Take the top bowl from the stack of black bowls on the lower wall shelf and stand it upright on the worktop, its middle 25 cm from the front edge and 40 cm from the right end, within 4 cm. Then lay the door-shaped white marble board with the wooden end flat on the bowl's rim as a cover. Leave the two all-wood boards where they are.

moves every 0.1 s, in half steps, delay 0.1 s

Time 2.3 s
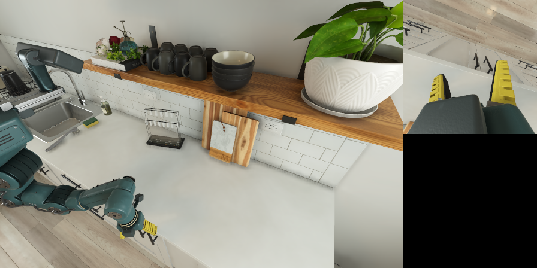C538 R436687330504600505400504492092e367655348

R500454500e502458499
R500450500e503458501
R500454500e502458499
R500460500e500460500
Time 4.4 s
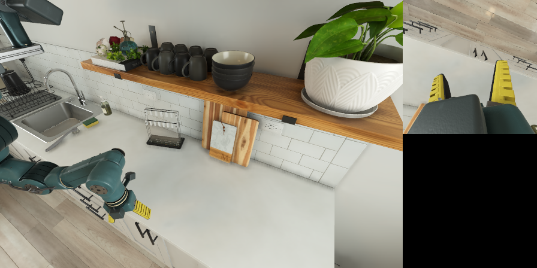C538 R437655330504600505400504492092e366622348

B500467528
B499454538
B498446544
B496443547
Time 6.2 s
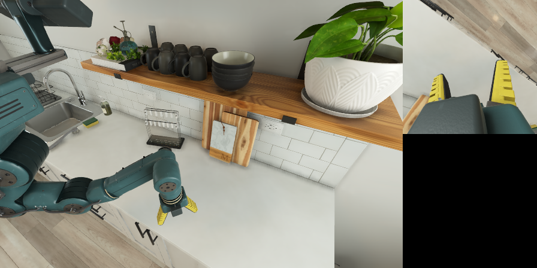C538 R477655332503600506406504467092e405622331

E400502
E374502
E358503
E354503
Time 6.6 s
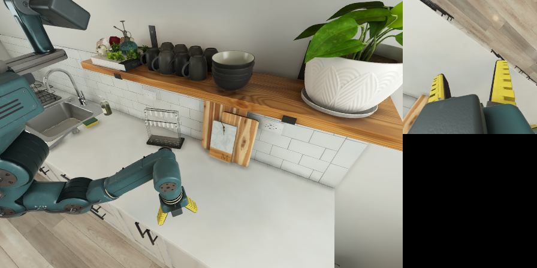C538 R477655332503600506406504467092e405622331

E362503
E381503
E410502
E445501
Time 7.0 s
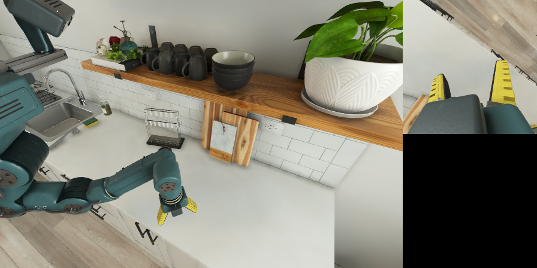C538 R477655332503600506406504467092e405622331

hold
hold
hold
hold
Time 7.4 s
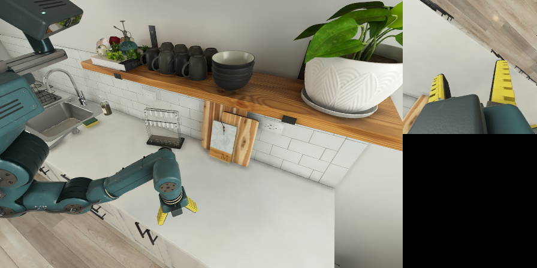C538 R477655332503600506406504467092e405622331

hold
hold
R503492505503494494500
R509484509504488486500
R514474512505482481500
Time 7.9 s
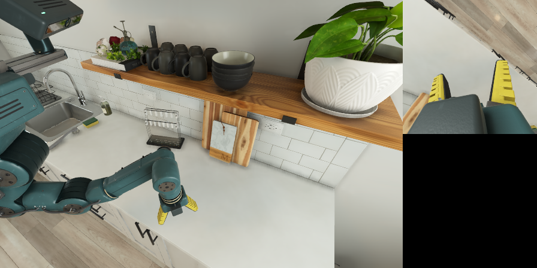C538 R478654333506600507407508464092e405622331

R516470517508476477500
R517466519508474475500
R517466519508474475500
R519464519508474475500
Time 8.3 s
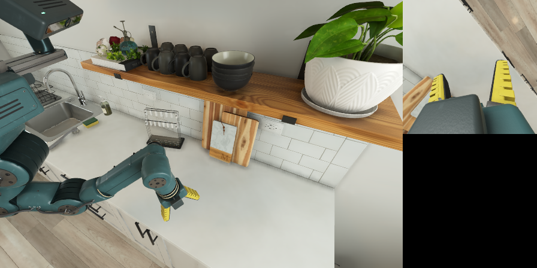C538 R481647336521597515418526449092e401622330

R520464517508476475500
R519462519506476475500
R517460521502474474500
R517460521502474474500
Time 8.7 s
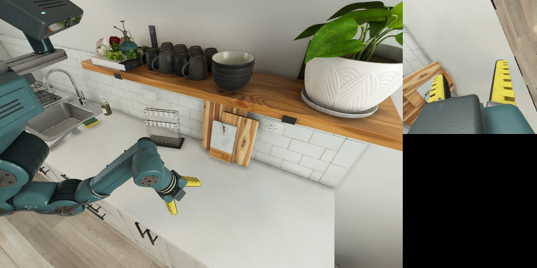C538 R486639340536590524436543436092e399622330

R517460521502474474460
R519458521500474474460
R517458521500474474460
R517456521498474473460
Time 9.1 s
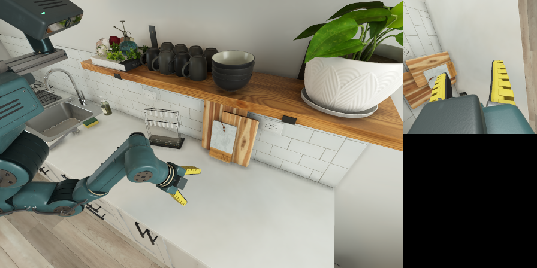C538 R490629345547582533460553425078e399622330

R517454523498474473460
R517452523496474473471
R515452522496474473500
R515450524494476475500
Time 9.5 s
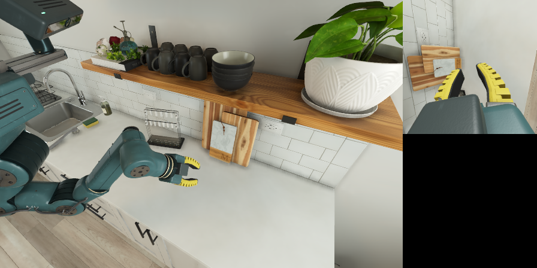C538 R493619350556572541487557418031e400622330

R515450522492476474500
R515446524492476473500
R513446524492476473500
R511446524490476474500
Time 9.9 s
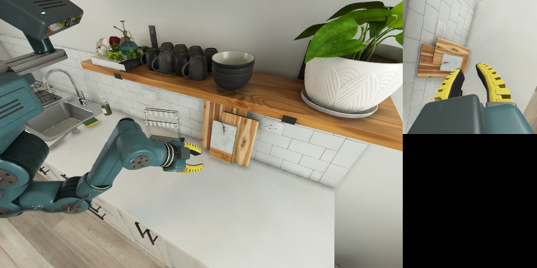C538 R496607356561563548514551415030e403620331

R511444524490476474500
R508440526490476474500
R506440525488478474500
R506440525486478474500
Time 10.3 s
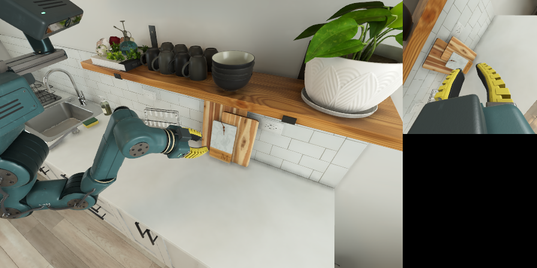C538 R498595361563555555539539416030e409617332

R504438525485478476500
R502436527483478475500
R502434527483478475500
R500434526483478475500
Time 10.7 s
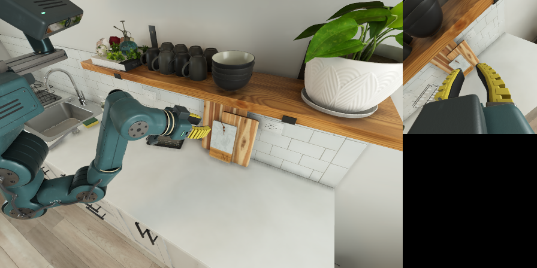C538 R499581367563550559559519421030e415613335

R498432526483480475500
R494432525482480475500
R492430525481480477500
R492430523481480477500
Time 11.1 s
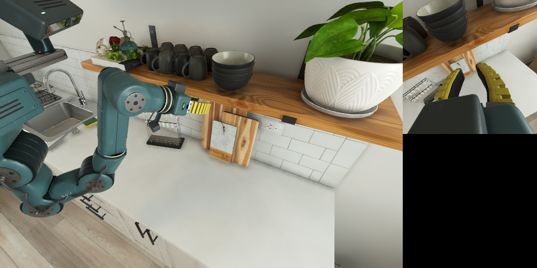C538 R499566373563546563572496431030e422605338

R492430527481480477500
R494432542481482479500
R498436556480484483500
R507450574483488489500e539450566
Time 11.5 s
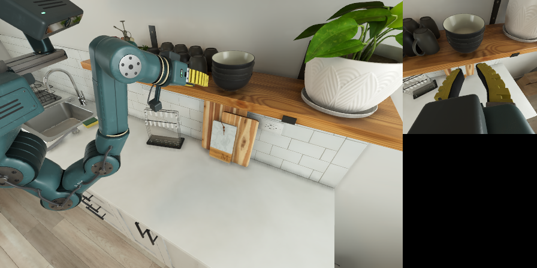C538 R497550381561546565579474444030e428593343

R513464589486494496500
R518474596490498500500
R520480596491500503500
R524484593491500503500
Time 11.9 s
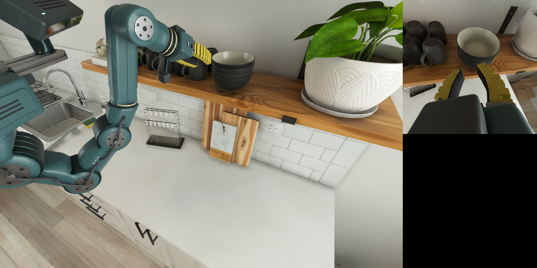C538 R500543400558552562581467451030e433582357

R526486585493500503500
R522488566496500501500
R518492543
R509498520500502500500
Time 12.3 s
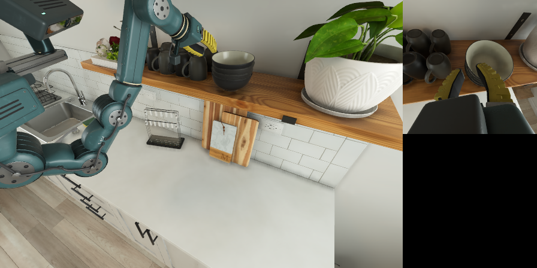C538 R505540417557557560582467454030e433570368

R503500505
hold
hold
R506510511502500500493
R513518520
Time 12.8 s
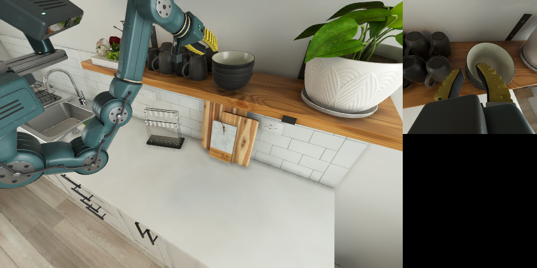C538 R506540418557557559582467453030e433569369

R515524524
R513522522
R511524518
R508520513
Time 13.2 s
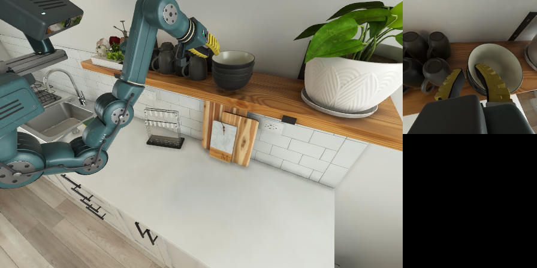C538 R509545423557557560582467453025e434571370

R507518509
R505516507
hold
R500502502
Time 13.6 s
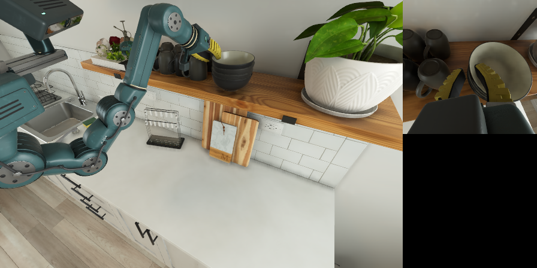C538 R511549426557557560582467453025e434573371

hold
R500500500500500500475
hold
hold
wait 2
